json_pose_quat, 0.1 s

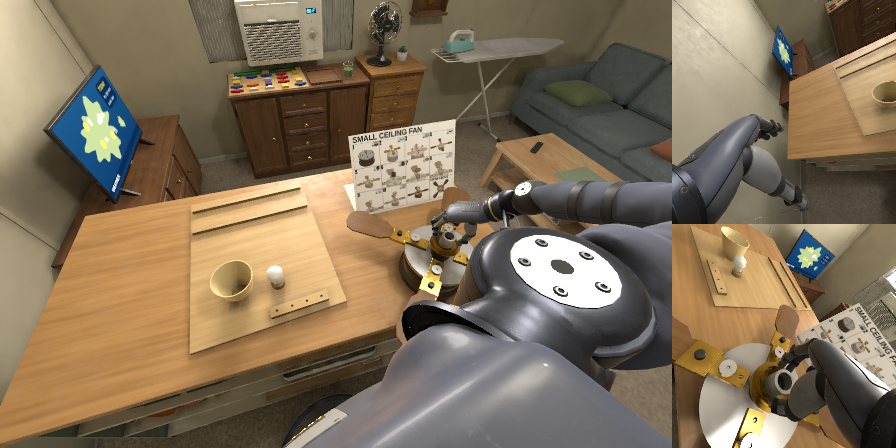R 236 -562 186, 0 0 -100, 95 32 0, 45, tips 15 17 124, 23 76 126, 6 77 126, -10 41 65, -21 40 59. L 379 332 484, 0 0 -100, -100 0 0, 96, tips 15 12 123, 21 -106 124, 4 -106 125, -13 -107 122, -28 -104 102. Base. Head -40 50. Camera 109 -49 761, 49 -41 -77, -64 -77 0
{"right": {"position": [0.236, -0.562, 0.186], "rotation": [0.002, -0.583, -0.812, 0.001], "gripper": 0.045, "thumb": [0.015, 0.017, 0.124], "index": [0.023, 0.076, 0.126], "middle": [0.006, 0.077, 0.126], "ring": [-0.010, 0.041, 0.065], "little": [-0.021, 0.040, 0.059]}, "left": {"position": [0.379, 0.332, 0.484], "rotation": [0.000, 0.707, -0.707, 0.000], "gripper": 0.096, "thumb": [0.015, 0.012, 0.123], "index": [0.021, -0.106, 0.124], "middle": [0.004, -0.106, 0.125], "ring": [-0.013, -0.107, 0.122], "little": [-0.028, -0.104, 0.102]}, "base": [0.000, 0.000, 0.000], "head": [-0.695, 0.880]}

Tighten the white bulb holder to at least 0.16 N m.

{"right": {"position": [0.237, -0.562, 0.186], "rotation": [0.001, -0.405, -0.915, 0.001], "thumb": [0.015, 0.016, 0.124], "index": [0.023, 0.077, 0.126], "ring": [-0.010, 0.041, 0.066], "little": [-0.021, 0.039, 0.059]}, "left": {"position": [0.379, 0.331, 0.484]}, "head": [-0.694, 0.880]}
